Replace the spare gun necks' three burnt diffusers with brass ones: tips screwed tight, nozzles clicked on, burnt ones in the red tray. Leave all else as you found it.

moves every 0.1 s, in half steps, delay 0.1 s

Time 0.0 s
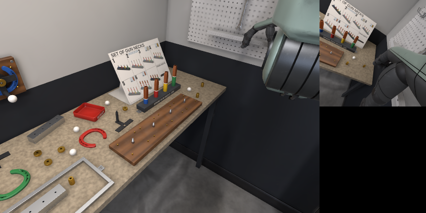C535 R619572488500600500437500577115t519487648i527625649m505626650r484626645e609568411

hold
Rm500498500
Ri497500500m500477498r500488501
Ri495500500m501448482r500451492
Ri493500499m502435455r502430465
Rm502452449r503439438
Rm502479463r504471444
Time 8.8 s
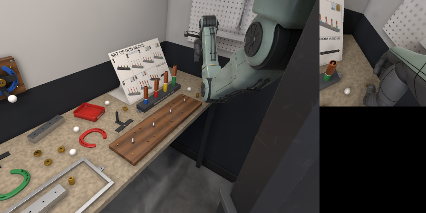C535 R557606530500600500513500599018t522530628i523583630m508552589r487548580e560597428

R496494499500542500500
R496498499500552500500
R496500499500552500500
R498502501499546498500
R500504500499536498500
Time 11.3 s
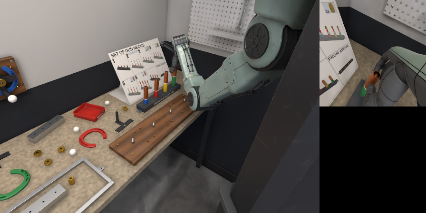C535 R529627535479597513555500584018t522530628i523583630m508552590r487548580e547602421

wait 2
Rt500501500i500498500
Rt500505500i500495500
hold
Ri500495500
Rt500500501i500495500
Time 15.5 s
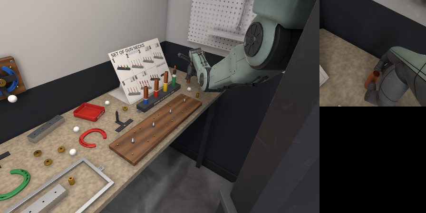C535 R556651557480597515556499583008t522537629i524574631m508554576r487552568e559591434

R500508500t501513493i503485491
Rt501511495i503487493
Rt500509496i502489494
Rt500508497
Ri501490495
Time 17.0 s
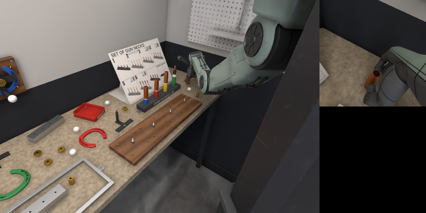C535 R556652557480596517556497583019t522529629i523581631m508554577r486551569e559591434

R500496500t500502500i500501500m500500507r501498507
R500480500i500499500m500500506r500500506
R502460499500502500500m500499506
R497438497496506495500m500499504
R487420491491508490500r500500501
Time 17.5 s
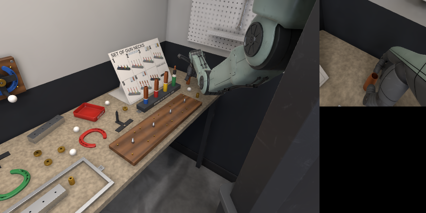C535 R557646557481597517557497582019t522530629i523583630m508553588r487549579e558591434

R461406474488508487500m500500501
R438404451485508485500
R422416439485508485500
R416432435485508485500
R420442438486508489500
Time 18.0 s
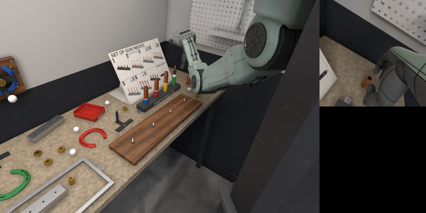C535 R543623545493599508563498578018t522530629i523583630m508553589r487548579e546590433

R426448445490510495500
R443480460493510496500
R462512478493508496500
R485518492495508497500
R503512503498506499500
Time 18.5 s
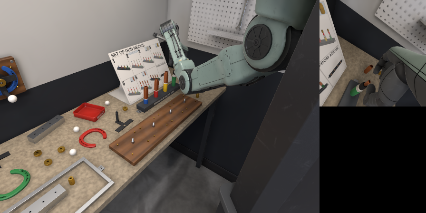C535 R528617534499600501569499572018t522530629i523583630m508553589r487548579e537589431

R507524504498504501500
R507536502498502499500
R504528499
R500510500500500500500
hold
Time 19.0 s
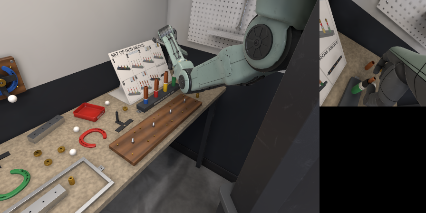C535 R530623534500600500571500570018t522530629i523583630m508553589r487548579e537589431

hold
hold
hold
Rt500503500i500497500
R500498500t500505500i500495500
Ri501495500
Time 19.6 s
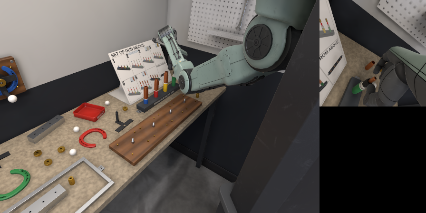C535 R529623534500600500571500570016t522532629i523581630m508553589r487548579e537589431

Ri501495500
Ri501495500
Rt500501500i500495500
Rt500502500i500495500
Rt500503500i500495500
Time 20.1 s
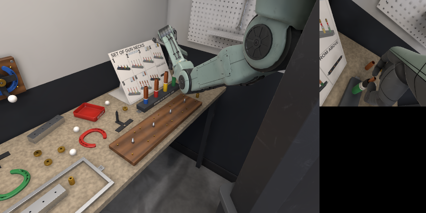C535 R529623534500600500571500570008t522536629i524574630m508553589r487548579e537589431

Rt500503500i501495500
Rt500503500i501495500
Rt500503500i501495500
Rt500504500i500495500
Rt500504500i500501500
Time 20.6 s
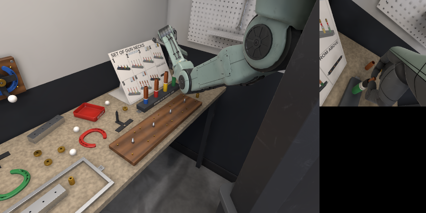C535 R530623534500600500571500570001t522540629i525567631m508553589r487548579e537589431

Rt501504497i501495497
Rt502515491i503485490m500500497r500500497
Rt503524485i505476483m500500496r500500496
R500500500500494500500t503526484i505474481
R498498501500482500500t504527483i505474481m500500496r500500497
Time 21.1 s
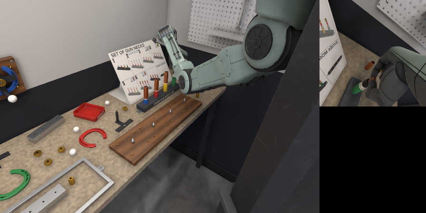C535 R530623534500600500570500571000t522543628i525566630m508553586r487549576e537590431

R500498500500470500500t503524486i505477484m500500496r500500497
R500500500500462500500t502520489i504480487m500500496r500500497
R500500500498450501500t501516491i503483489m500500496r500501497
R499500502499436502500t501512494i503486492m500500496r500501497
R499500502499428502500t500513493i503485491r500501497
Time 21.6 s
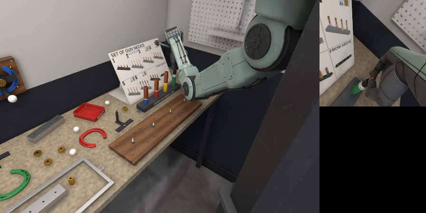C535 R530623535501600500534500594000t524543629i525566631m508553580r487549571e544596427

R499500502499428502500t499512494i502486492m500500497r500501497
R499500502500426500500t498513493i503485491m500501497r500501497
R498500501500426500500t498515492i503483489r500501498
R500500500499426502500t499518490i502481487r500502499
R502500501499426502500t500521488i504478484
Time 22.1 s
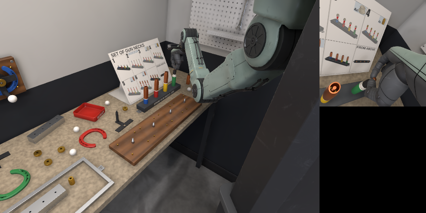C535 R529623535501600500472500596000t525543629i526566632m508554576r487551568e552597428

R502500501499426502500t500523486i505476482
R501502502498426501500t499526483i506474479
R501502502500430500500i507473478
R502502501500436500500
R501502502498444501500
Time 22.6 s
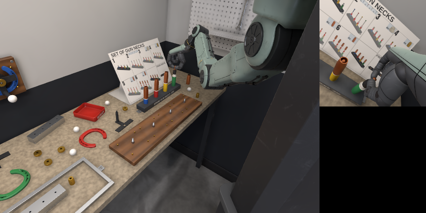C535 R528623535500600501414500552000t526543629i525566632m508554576r487552567e560584440

R502500501498466501500
hold
hold
R500500500500500500500
hold
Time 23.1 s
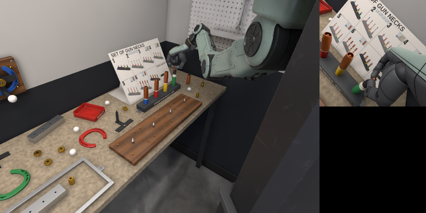C535 R528622535500600501407499538000t526543629i525566632m508554576r487552567e561579443

hold
hold
R500500500500500500500
hold
Rt499526483i507473477
hold
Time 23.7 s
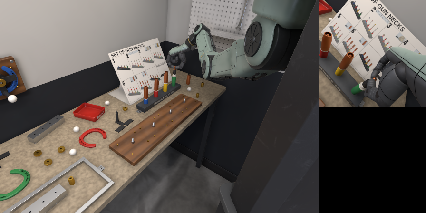C535 R528622535500600502407499538000t525543629i525566632m508554576r487552567e561579443

Rt500525484i506473478
Rt500513493i503486491
Rt501500500i500499500
Rt501499500i499501500
Rt501499500
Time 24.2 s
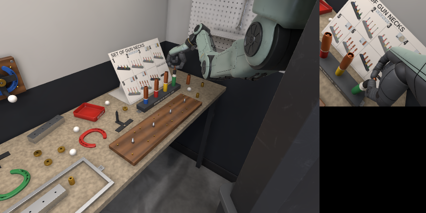C535 R528622535499600502407499538000t525542629i525566632m508554576r487552567e561579443

Rt500499500i500502500
Rt500498500i500502500
Rt500494499i500506499m500500501r500499501
Rt498493499i499507499m500499507r500498505
Rt498497500i499505499r500497508
Rt498501500m500500507r500497508
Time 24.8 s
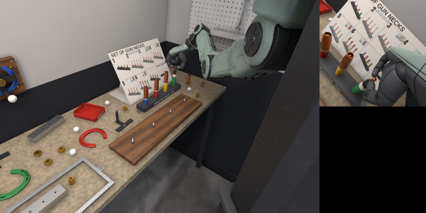C535 R528623535500600501407499538008t524536628i524574631m508553579r487551570e561579443

R502500501498518499500t499503500m500500507r500499506
R505500503498546499500t499502500m500500506r500500504
R504502501498562501500m500500503r500500503
R501502498500568500500m500500502
R501500498500572500500m500500502
